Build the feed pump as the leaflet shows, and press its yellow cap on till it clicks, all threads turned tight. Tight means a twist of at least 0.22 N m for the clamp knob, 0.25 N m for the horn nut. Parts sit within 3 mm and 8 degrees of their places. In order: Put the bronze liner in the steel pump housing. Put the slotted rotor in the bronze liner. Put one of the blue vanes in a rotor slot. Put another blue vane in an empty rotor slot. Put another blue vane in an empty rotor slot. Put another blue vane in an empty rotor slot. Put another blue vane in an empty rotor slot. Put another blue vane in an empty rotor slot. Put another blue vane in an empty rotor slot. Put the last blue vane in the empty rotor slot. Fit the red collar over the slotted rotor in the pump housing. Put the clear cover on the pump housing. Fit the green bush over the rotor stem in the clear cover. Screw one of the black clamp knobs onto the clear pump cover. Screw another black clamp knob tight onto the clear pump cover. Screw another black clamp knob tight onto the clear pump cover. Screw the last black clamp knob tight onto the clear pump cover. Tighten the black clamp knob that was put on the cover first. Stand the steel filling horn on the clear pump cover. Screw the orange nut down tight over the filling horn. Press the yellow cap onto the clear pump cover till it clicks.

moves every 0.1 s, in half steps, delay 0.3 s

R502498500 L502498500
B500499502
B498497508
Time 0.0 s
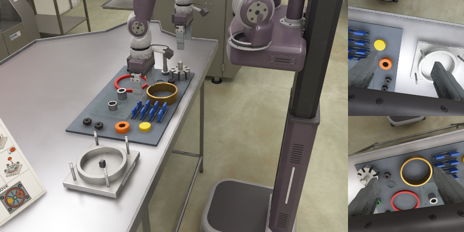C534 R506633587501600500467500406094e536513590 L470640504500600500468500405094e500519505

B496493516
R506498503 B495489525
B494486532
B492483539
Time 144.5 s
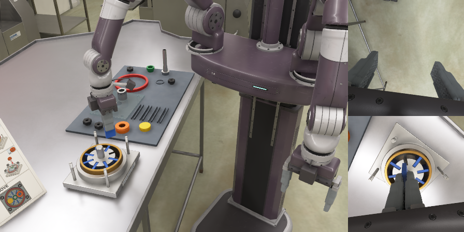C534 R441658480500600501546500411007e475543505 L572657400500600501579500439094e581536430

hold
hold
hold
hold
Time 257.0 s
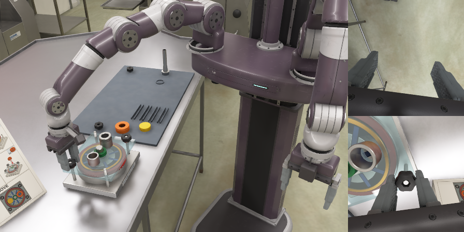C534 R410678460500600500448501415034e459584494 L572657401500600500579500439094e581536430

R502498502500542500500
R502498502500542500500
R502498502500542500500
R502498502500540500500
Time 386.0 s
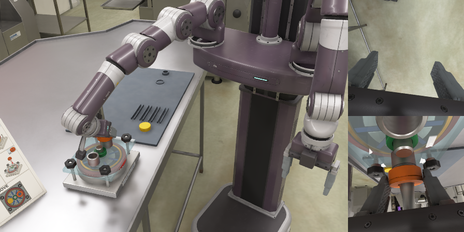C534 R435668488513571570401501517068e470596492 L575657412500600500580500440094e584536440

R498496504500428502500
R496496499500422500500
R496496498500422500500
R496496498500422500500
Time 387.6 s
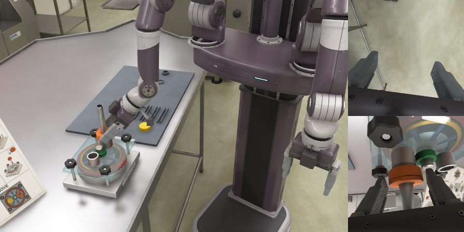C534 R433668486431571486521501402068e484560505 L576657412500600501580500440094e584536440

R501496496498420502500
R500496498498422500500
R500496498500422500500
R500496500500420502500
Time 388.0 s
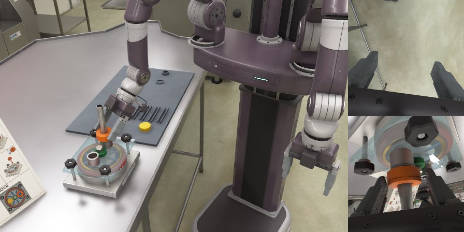C534 R434668485451571449572500431068e474559521 L576657412500600501580500440094e584536440

R500498500498422502500
R500498500498422502500
R504498502498422500500
R506498503500422500500
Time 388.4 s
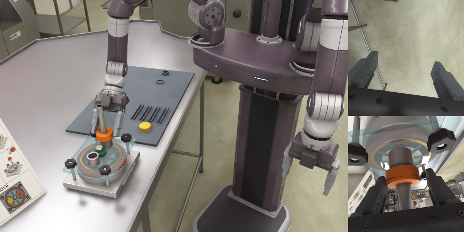C534 R435668484488571431598500482068e463561531 L575657412500600500580500440094e584536440

R507498505500422500500
R507498505500422500500
R507500505500422500500
R507500505500422500500
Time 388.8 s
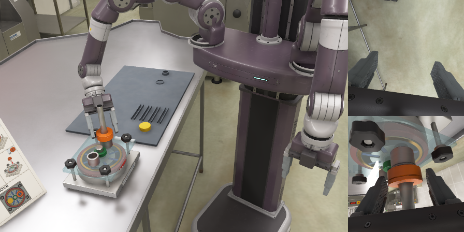C534 R435668484528570435592500540068e454568531 L575657412500600500580500440094e584536440

R505500507500422500500
R505498507500424502500
R505498505500446500500
R506498501500478500500
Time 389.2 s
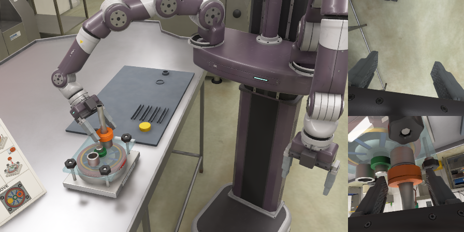C534 R436668485560570462554500584068e450582524 L575657412500600500580500440094e584536440

hold
R504498501498500500500
hold
hold
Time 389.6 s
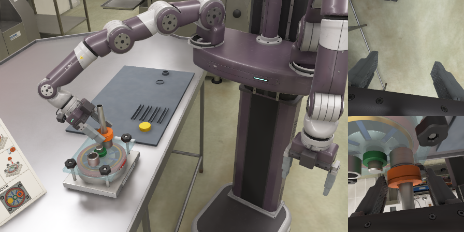C534 R436668486570571488518499598068e452595518 L575657412500600500580500440094e584536440

hold
hold
hold
R504496501
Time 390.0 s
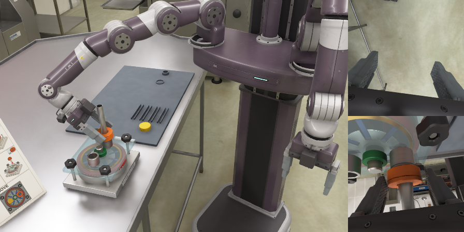C534 R437668486570570488517500598068e452595518 L575657412500600500580500440094e584536440

hold
hold
R502498502500500500460
R502498502500500500460
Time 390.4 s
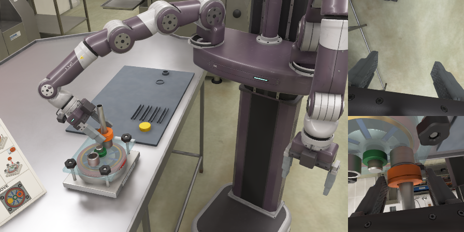C534 R437668486570570488518500598068e452595518 L575657412500600500580500440094e584536440

R504498502500500500490
R504498502500500500490
R504498502500500500490
R504498501500518500500
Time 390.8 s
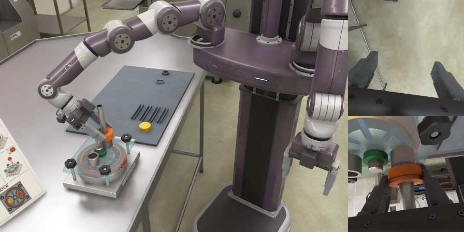C534 R437668485570570488518500598055e452595518 L575657412500600500580500440094e584536440

R502498500500546500500
R500498500500562500500
R500498500500564500500
R500498500500564500500
R500498500500564500500
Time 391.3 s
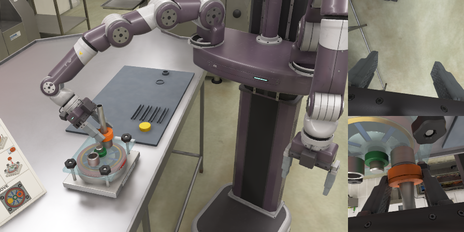C534 R437668485567570476534500594055e451588520 L575657412500600500580500440094e584536440

R500498500500564500500
R500498502500564500500
R500498502500564500500
R500498502500562500500
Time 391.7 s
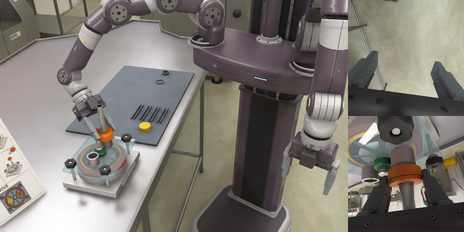C534 R436668484547570447575500566055e451575528 L575657412500600500580500440094e584536440

R500498502500562500500
R499498504500564500500
R499498504502562500500
R499498504502562500500
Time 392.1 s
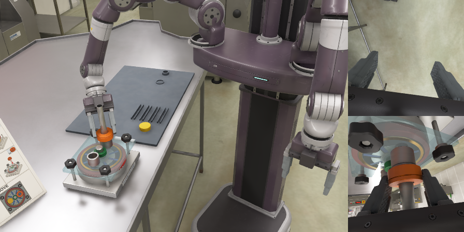C534 R435668484516570431597500523055e456566532 L575657412500600500580500440094e584536440

R499498504502564498500
R499498504502564498500
R501498504500562498500
R501498504500562498500
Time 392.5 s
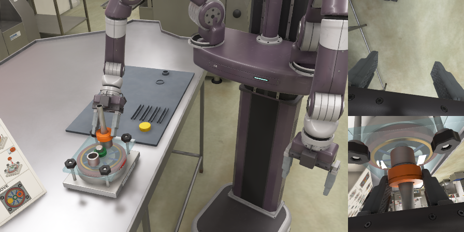C534 R434668484481570431596500474055e463561530 L575657412500600500580500440094e584536440

R501498506500564498500
R501498506500564498500
R503498506500564498500
R503498506500564498500
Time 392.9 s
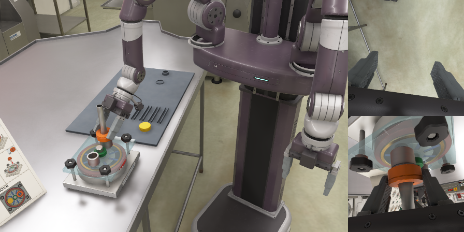C534 R433668484451570449572500431055e474560521 L575657412500600500580500440094e584536440

R503498506498564498500
R503498506498564498500
R505498507498564498500
R505498507498564500500
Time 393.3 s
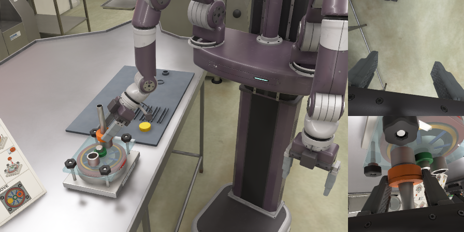C534 R433668485432570479531501405055e483560508 L576657412500600500580500440094e584536440

R505498507498564500500
R505498507498564500500
R507498505498564502500
R507498505498562502500
